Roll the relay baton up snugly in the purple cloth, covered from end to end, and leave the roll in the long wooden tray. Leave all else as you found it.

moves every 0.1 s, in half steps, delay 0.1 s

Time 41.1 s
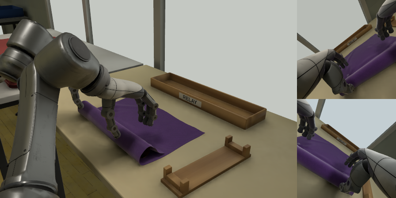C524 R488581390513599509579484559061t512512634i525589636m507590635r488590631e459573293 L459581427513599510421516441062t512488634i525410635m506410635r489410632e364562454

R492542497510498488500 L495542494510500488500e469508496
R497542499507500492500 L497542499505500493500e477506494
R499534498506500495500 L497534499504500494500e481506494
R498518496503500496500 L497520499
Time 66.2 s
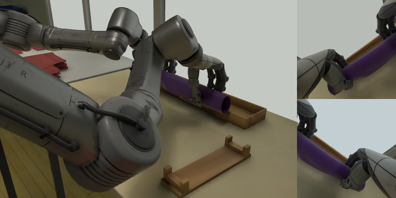C524 R542578430513599510578484560039t514522634i525577635m507577635r488577632e487550327 L514578466513599510422516440039t514478634i525424635m507423635r489423632e399537461

R558498543504500495500t501511498i499495500m500498500 L558498543504500495500t501489499
R549504535t501509498i499496500r500497499 L550502537504500495500t501492499i499504499m500502500
R532514524503500496500t501509499 L532514524
R515516512t501504499i500499499m500499500r500498499 L515516512t500496499i500502500m500501500
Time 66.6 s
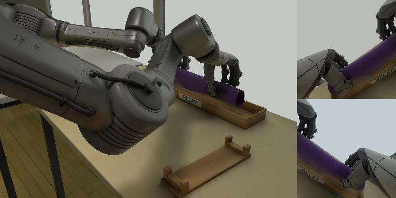C524 R554578439515598512578481560039t514522635i525577636m507577635r488576632e490542337 L526578475515598512422519440039t514478635i525423636m507423635r489423632e409532457

R504508503t501507499i500497499m500498500
Rt501506499i500498500 L499500498501500497500t501495499m500502500
R498498496501500497500t501509499i500496500r500499500 L496498497t501493499i500504499
Rt501511498i500495499m500497499 Lt501491499
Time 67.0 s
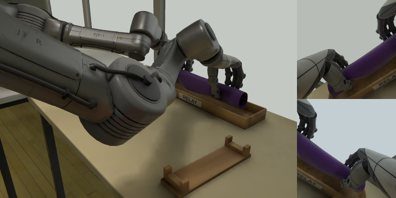C524 R556580440516598512578480560039t514522634i525577635m507577635r488576632e489541339 L528580477516598513422521440039t514479634i525423636m507423635r489423632e411532455

Rt501511498 Lt501492499m500502499
R497498499t501509498i500496499 Lt501492499
Rt501509499 L497498499t501492499
Lt501491499
Rt501511498i499495499r500498499 Lt501491499
Rt501511498 Lt501491499
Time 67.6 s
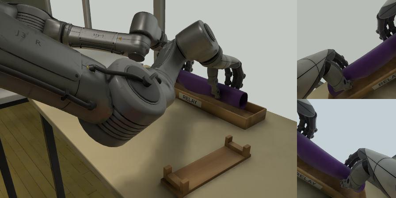C524 R556581440517598513578479560039t514522634i525577635m507577635r488577632e489542339 L528580477516598513422521440039t514478634i525424635m507423635r489424632e410532455

Rt501510498 Lt501491499
Rt501510498r500499500 Lt501492499
Rt501510498 Lt501492499
Rt501511498 Lt501493499
Rt501512498 Lt501493499
Rt501512498 Lt501493499
Rt501512498 Lt501493499i499503500
Rt501512498 Lt501493499
Rt501512498
Rt501512498 Lt501494499
Rt501512498
Rt501512498 Lt501495499i500502499
Rt501512498
Rt501512498 Lt501494499i500503499
R497498499t501512498 L497500499t501490499i500505500m500503500
R499508498t501512498 L497510499t501488498i500506499r500502499
R499520498t501512498 L499520498t501488498m500503499
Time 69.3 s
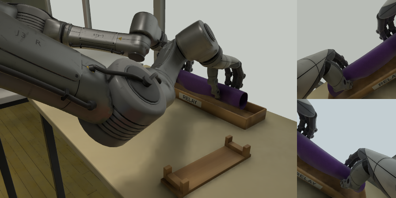C524 R556581440517598513578479560039t514522634i525577635m507577635r488577632e489542339 L528581477516598513422521440039t514479634i525424636m507423635r489424632e411532455

R499528498t501512498 L498526496t501490499i499505499
R499528498t501512498 L497528499t501492499i499504499m500502499r500501500
R497524499t501512498 L496524497t501492499
R497516499t501512498 L496518497t501493499i500503499
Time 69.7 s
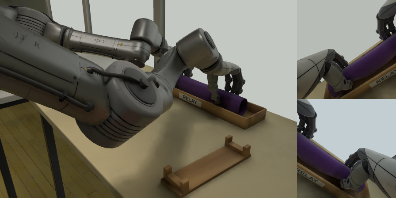C524 R557586441516598513578479560039t514522634i525577635m507577635r488577632e487543340 L528586477516598513422521440039t514478634i525424636m507424635r489424631e411534452

R496508497t501512498 Lt501493499
Rt501512498 Lt501493499
Rt501512498 L497500499t501492499i500504500
Rt501511498i500494499 Lt501491499
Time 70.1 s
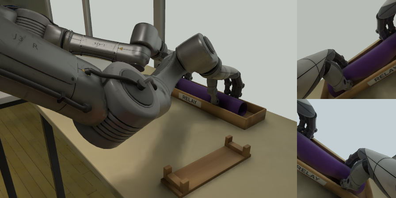C524 R556588440516598512578479560039t514522634i525577635m507577635r488577632e487543340 L528588477516598513422521440039t514478634i525423636m507423635r489423632e411535451

Rt501511498 Li499505499
Rt501511498 Lt501492499i499504499
Rt501509499i500496500m500498500r500499500 Lt501494499i500503499m500501500r500500499
Rt500503500i500501500m500501500r500502500 Lt500498499i500499500m500498500r500497500
Rt500499500i500504500m500504500r500505500 Lt500501500i500496500m500496500r500495500
Rt500497500i500504500m500504500 Lt500502500i500496500m500496500
Ri500504500m500503500 Lt499503500i500496500r500497500
Rt499496500i500501500 Lt499503500i500498500
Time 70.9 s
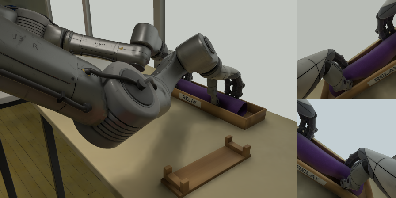C524 R556588440516598512578480560042t514523634i525580636m507581636r488581632e487543340 L528588477516598512422520440042t514478634i525420636m507419635r489419631e411535451

Rt499496500 L497500499t499504500
Rt499495500
R499490498 L497490499e505490502
R499478498m499501500 L497478499
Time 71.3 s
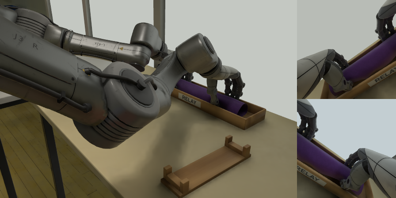C524 R556588441516598512578480560044t514521634i525582636m507581635r488582632e487543340 L528588477516598512422520440045t514480634i525418636m507418635r489418631e411535451

R497462499 L497462499
R496454497t500501500 L496454497t500499500
R495446494t500502500 L492446497
R492446488m501500500e520484490 L485444497498500501500
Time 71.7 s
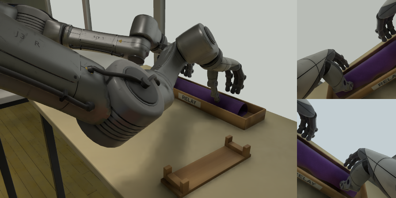C524 R556581440517598513578479560048t513518634i525582636m506582635r488582632e488542339 L528581477517598513423521440047t513481634i525418636m507418635r489418631e411533454

R482448469497500504500 L464446491497500504500t500499500
R470450446495500507500t500501500 L440450488495500507500e461490542
R462454430494500510500 L422456484494500510500i500501500e450494548
R457456425492500511500 L415458483492500511500e448496544
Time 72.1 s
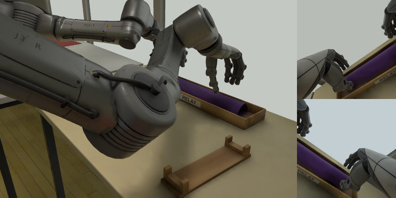C524 R552571432514598511578482560046t513519634i525582636m507582635r488582632e492542332 L519570475514598511422518440046t513480634i525418636m507418635r489418631e405531461

R458460427492500511500 L417460482492500511500e452496538
R460462430492498511500 L422462484492500511500e455492532
R470470446493498508500 L439472486494500510500
R480480461494500505500 L457480490495500507500
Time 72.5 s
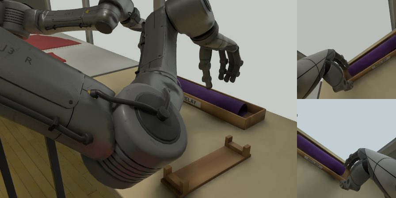C524 R544563418508599507579490561046t513520634i525582636m507582635r488582632e494544320 L503563471508599506421510439046t513480634i525419636m507418635r489418631e393531470

R490490480 L476490497
R495496491497500504500 L490496498
R497498499
hold
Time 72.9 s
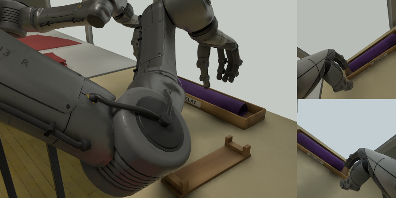C524 R542561414506600505579493561046t513520634i525582636m507582635r488582632e495544316 L499561471506600504421507439046t513480634i525419636m507418635r489418631e390530472

hold
hold
hold
hold
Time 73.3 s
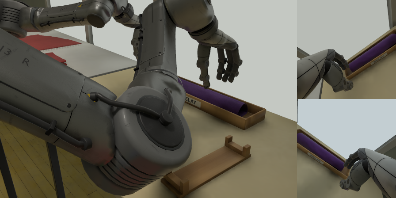C524 R542561414505600504579493561046t513520634i525582636m507582635r488582632e495544317 L499561471506600504421507439046t513480634i525419636m507418635r489418631e390530472

hold
hold
hold
hold
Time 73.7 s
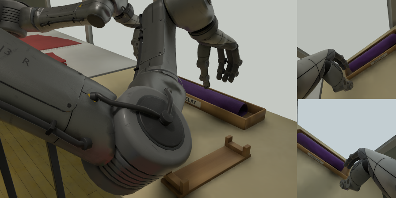C524 R542561414505600504579493561046t513520634i525582636m507582635r488582632e495544317 L499561471506600504421507439046t513480634i525419636m507418635r489418631e390530472

done
